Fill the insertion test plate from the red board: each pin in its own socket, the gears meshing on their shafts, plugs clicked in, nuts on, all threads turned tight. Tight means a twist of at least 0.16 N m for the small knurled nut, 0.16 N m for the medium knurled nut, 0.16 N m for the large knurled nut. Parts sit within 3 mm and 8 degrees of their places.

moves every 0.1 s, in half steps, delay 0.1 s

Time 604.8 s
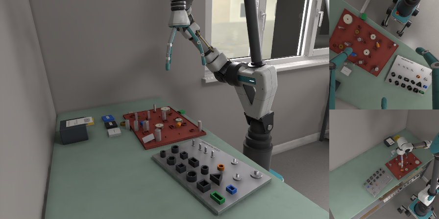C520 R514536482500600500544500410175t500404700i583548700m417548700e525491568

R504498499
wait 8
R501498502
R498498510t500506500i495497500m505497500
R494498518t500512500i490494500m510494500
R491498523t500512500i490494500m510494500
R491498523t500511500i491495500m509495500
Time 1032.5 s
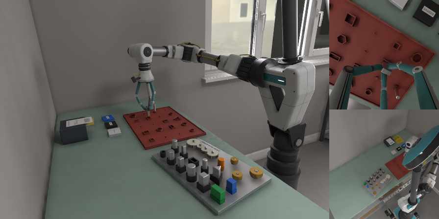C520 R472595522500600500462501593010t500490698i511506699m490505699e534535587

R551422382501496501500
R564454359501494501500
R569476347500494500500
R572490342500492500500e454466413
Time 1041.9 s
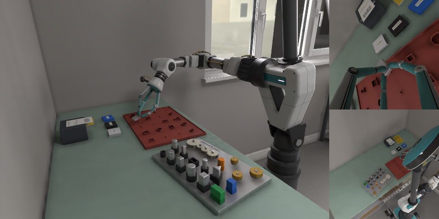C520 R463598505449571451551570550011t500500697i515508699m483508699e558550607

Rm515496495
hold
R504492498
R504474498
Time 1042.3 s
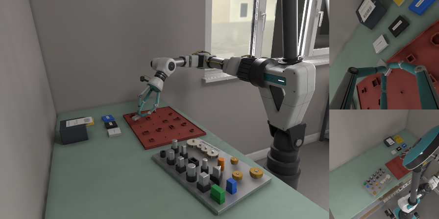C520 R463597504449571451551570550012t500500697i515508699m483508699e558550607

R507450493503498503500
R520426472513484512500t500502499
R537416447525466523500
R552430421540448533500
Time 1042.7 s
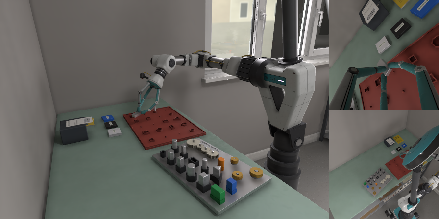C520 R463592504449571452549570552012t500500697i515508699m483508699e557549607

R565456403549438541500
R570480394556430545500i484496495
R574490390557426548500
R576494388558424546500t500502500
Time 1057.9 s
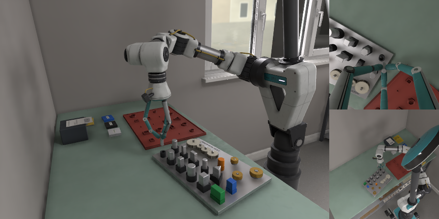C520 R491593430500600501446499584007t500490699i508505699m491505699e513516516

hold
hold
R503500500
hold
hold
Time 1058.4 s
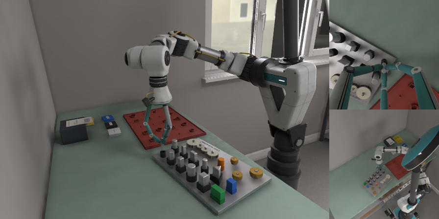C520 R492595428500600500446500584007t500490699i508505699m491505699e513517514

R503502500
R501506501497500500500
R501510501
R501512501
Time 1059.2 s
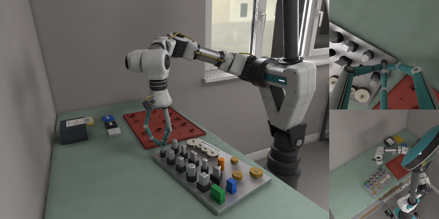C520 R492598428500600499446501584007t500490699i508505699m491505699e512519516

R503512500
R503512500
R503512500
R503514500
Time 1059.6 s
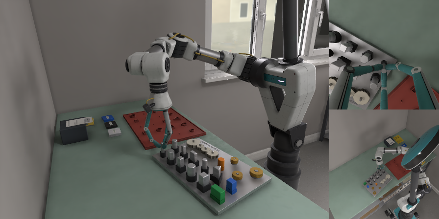C520 R492601428500600499446501584007t500490699i508505699m491505699e512519515

R501510499
hold
hold
Rt500506498i493495497m508495497
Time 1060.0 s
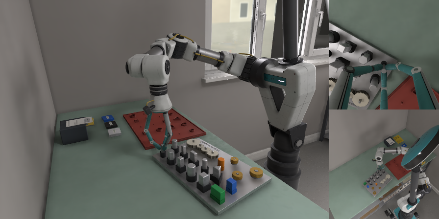C520 R492602428500600499446501584007t500490699i508505699m491505699e512520515

Rt500502499i498498499m503498499
Rt500499500i501500500m499500500
Rt500499500i501501500m499501500
Rt500498500i501501500m498501500
Rt500498500i502501500m498501500
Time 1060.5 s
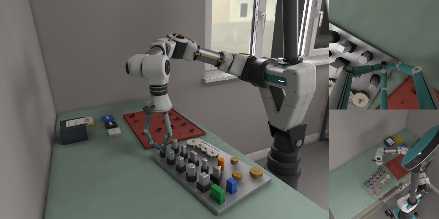C520 R491602428500600499446501584011t500488699i510506699m489506699e511520515

Rt500497500i503502500m497502500
Rt500497500i504502500
Rt500497500
Rm499501500
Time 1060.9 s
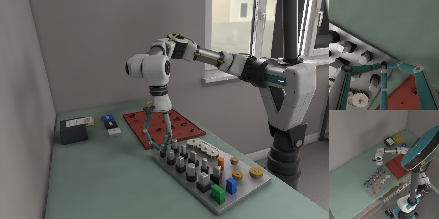C520 R491602428500600499446501584018t500485699i513508699m486508699e511520515

R504494498
R504476498
R505450497t500496500i504502500m496502500
R517416493t500490501i509505501m492504501
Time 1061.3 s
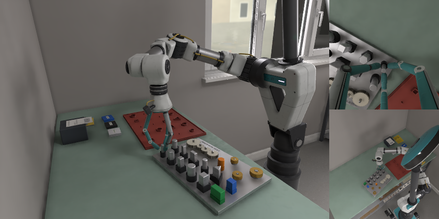C520 R492601428500600499446501584021t500483699i514509699m485509699e512520515

R535390485t500486501i513507501m488507501
R568386472t500485500i513507500m487508500
R600392457m491505500e532440467
R622404448e536440457
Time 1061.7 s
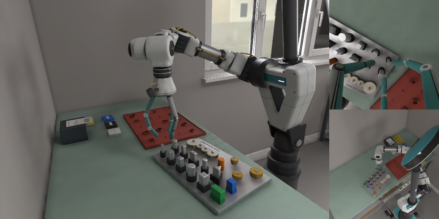C520 R497586426500600499446501584055t500466700i529517700m471517700e514513514

R631410443e540440450
R631418446503500500500
R623424449
R602438457
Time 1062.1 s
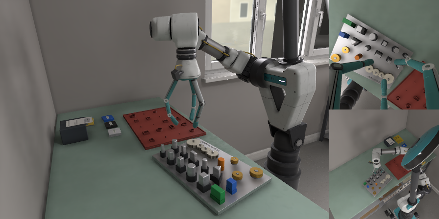C520 R516572417499600500446500584059t500463699i531518699m469518700e520503507

R577452467
R550470480
hold
hold
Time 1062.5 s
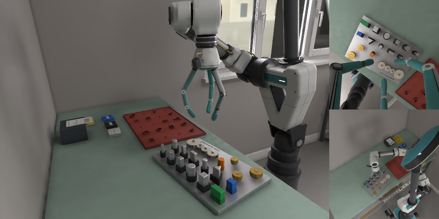C520 R528565412499600500446499584060t500463699i531518699m469518700e525498501

hold
R504498498
hold
hold
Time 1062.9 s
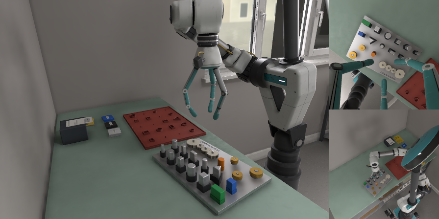C520 R529564412500600500446500584060t500463699i531518699m469518700e525498501

hold
hold
hold
hold
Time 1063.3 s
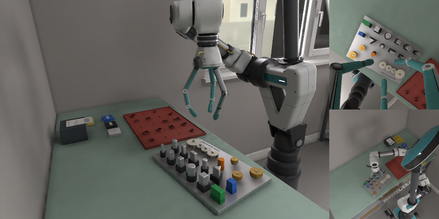C520 R529565412500600500446500584060t500463699i531518699m469518700e525498501

done
